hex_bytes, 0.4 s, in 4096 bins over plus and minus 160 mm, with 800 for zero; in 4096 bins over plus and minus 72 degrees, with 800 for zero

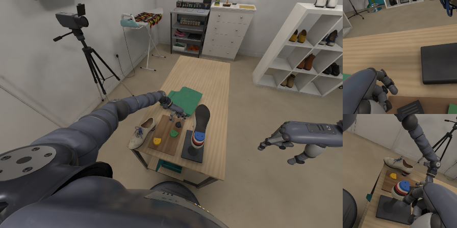R 318 347 114, -10 98 -15, -86 -1 50, 44, tips 15 7 125, 15 87 126, 6 44 74, -10 40 66, -22 39 60. L 49 682 460, 6 93 -37, -99 1 -14, 37, tips 15 -11 114, 15 -83 115, 6 -44 74, -10 -40 66, -21 -39 60. Camera 729, 0 79 61, 100 0 0

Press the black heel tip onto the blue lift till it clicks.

8008008008008008008BD80080080080080080080080080080080080080080080080F8119778008008009CA800800800800800800800800800800800800800800800
